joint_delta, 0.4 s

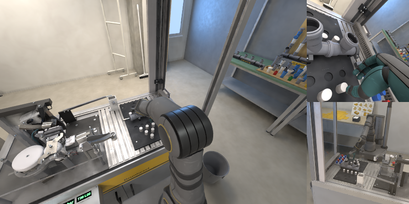R joints -3 8 -5 120 -49 39 89, 467 -89 63, 1 0 -100, 57 -82 0, 25, tips 12 20 105, 18 58 105, 4 58 105. Torso joints 496. Base. Camera 16 122 619, 69 -33 -65, -43 -90 0

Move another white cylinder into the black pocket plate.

R495519495519470477543499t500500500m500500500
